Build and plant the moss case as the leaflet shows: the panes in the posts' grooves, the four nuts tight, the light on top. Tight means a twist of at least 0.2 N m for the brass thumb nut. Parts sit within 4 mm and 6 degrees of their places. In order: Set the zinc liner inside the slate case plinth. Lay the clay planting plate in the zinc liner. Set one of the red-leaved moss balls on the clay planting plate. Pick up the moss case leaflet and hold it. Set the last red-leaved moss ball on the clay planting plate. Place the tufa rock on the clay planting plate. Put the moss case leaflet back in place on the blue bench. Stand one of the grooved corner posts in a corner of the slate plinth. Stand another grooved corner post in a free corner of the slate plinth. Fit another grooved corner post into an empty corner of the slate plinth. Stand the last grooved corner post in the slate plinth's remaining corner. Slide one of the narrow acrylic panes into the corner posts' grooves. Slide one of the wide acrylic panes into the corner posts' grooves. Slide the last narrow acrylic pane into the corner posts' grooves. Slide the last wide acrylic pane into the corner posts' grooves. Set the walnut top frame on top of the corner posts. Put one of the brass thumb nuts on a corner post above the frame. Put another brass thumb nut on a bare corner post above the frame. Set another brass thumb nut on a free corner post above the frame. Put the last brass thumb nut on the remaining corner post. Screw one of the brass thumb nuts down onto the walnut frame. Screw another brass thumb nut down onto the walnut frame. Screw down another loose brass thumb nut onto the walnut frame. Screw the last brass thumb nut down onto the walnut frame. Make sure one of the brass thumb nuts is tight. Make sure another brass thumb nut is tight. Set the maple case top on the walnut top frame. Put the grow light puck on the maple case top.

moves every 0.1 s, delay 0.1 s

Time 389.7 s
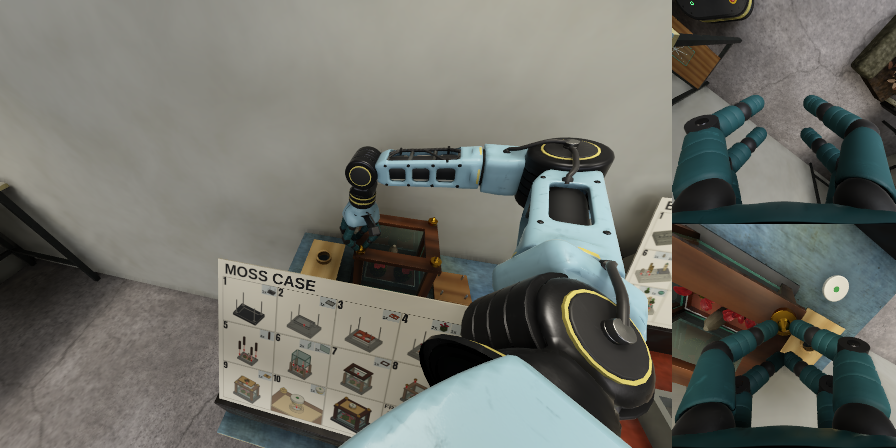C544 R515623361500600500402500483009t518487629i519513629m481505630r481495630e581551327 L361601245500600500416500446035t519526631i519474631m481474631r481526631e386545173 E461544

R513510494500579501500
R511510492500579500500
R509510490500578500500
R506510490501568500500
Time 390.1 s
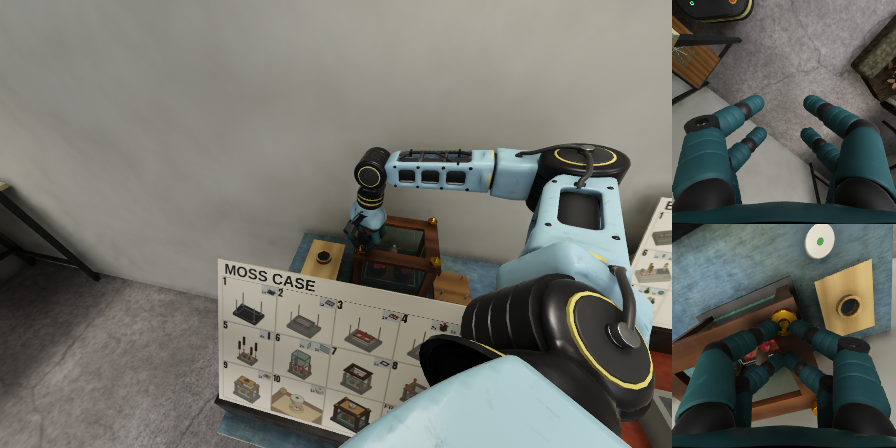C544 R518623359499600499424500565009t518488629i519513629m481505630r481495630e584552324 L361601245500600500416500446035t519526631i519474631m481474631r481526631e386545173 E461544

R504510491501556499500
R502510492500546499500
R501510493499542499500
R500510494499540499500
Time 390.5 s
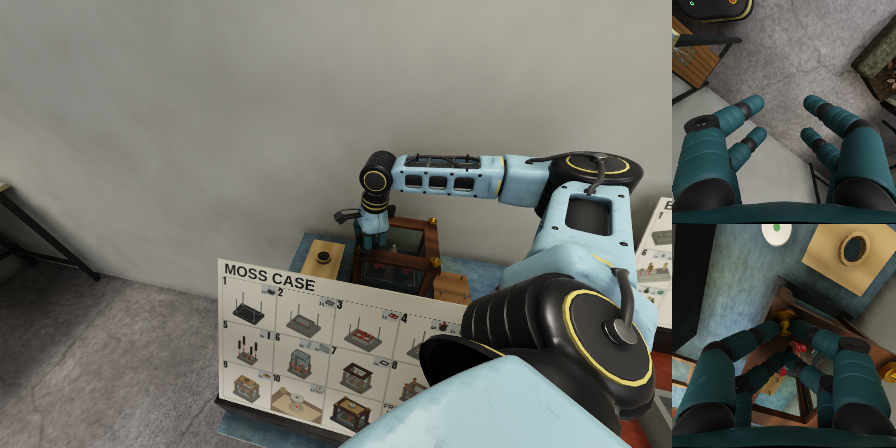C544 R520623357499600501483499598009t518488629i519513629m481505630r481495630e587554322 L361601245500600501416500446035t519526631i519474631m481474631r481526631e386545173 E461544

R499510494499540499500
R498510494499540499500
R498510494499540499500
R497510494499540499500
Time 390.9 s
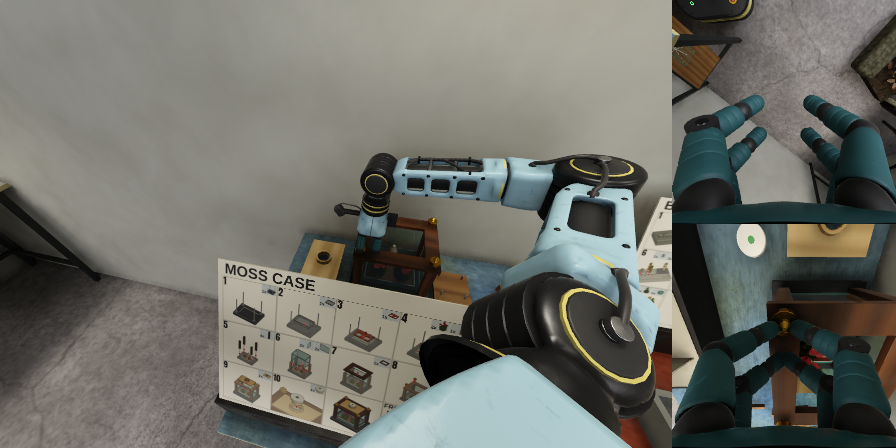C544 R520623355498600501527500596009t517488629i519513629m481505630r481495630e588555321 L361601245500600501416500446035t519526631i519474631m481474631r481526631e386545173 E461544

R497510495498539499500
R497510496498532499500
R498510497498524499500
R499510498498518499500
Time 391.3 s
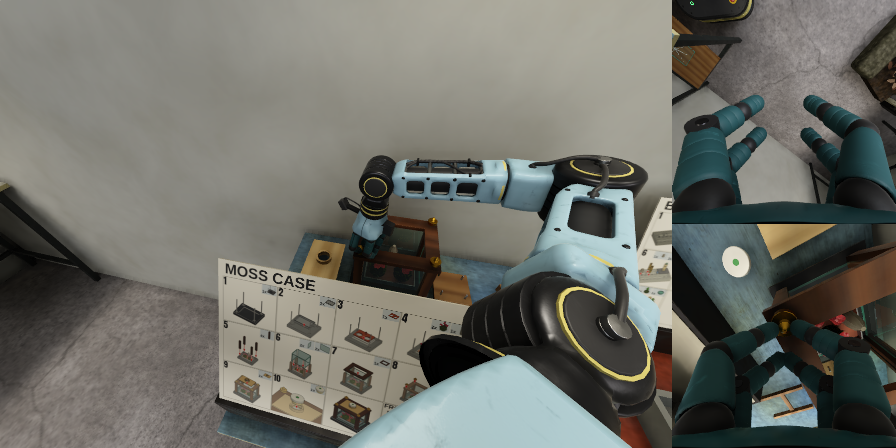C544 R519623353498600502564500577009t517488629i519513629m481505630r481495630e588555321 L361601245500600501416500446035t519526631i519474631m481474631r481526631e386545173 E461544

R501501502500495500500
R502501503
hold
hold
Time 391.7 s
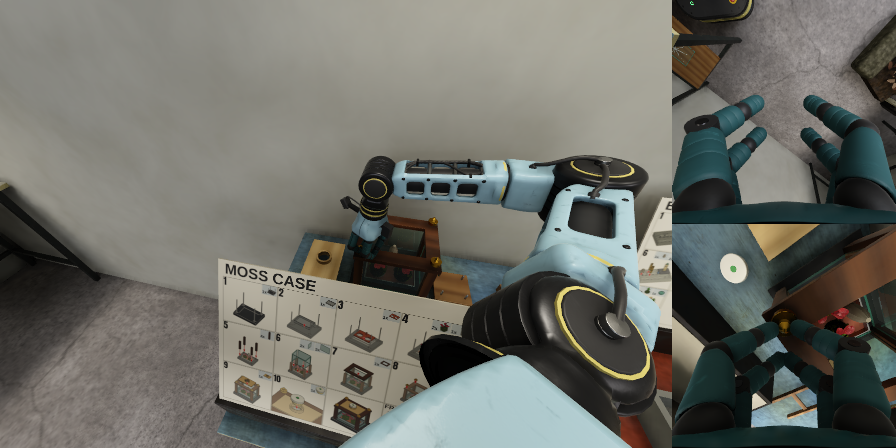C544 R519623352499600502568499573009t517488629i519513629m481505630r481495630e589555321 L361601244500600500416500446035t519526631i519474631m481474631r481526631e386545172 E461544

hold
R500503503498500499500
R500504503498501499500
R499507503498504499500
